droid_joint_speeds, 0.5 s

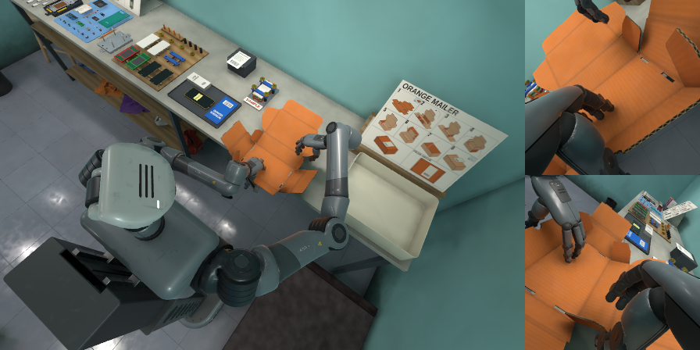R joints 61 42 -44 69 101 -82 -58, 640 -140 907, -6 0 -100, 0 100 0, 41, tips 16 18 124, 26 76 125, 6 76 125, -15 76 121. L joints 33 30 -68 119 5 -93 80, 461 -10 818, 1 0 -100, -100 -2 -1, 96, tips 17 13 122, 29 -106 123, 6 -107 125, -18 -107 121. Torso joints 615. Base. Camera 55 -236 1775, 41 19 -89, 59 -80 10

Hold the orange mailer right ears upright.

[-0.08, -0.03, -0.07, -0.04, -0.01, 0.11, -0.09, 0.57, 0.000, 0.000, 0.000, 0.000, 0.000, 0.000, 0.000, 0.000, 0.000, 0.000, 0.000, 0.000, 0.00, 0.00, 0.00, 0.00, 0.00, 0.01, 0.00, 0.00, 0.000, 0.000, 0.000, 0.000, 0.000, 0.000, 0.000, 0.000, 0.000, 0.000, 0.000, 0.000, 0.002, 0.000, 0.000, 0.000]
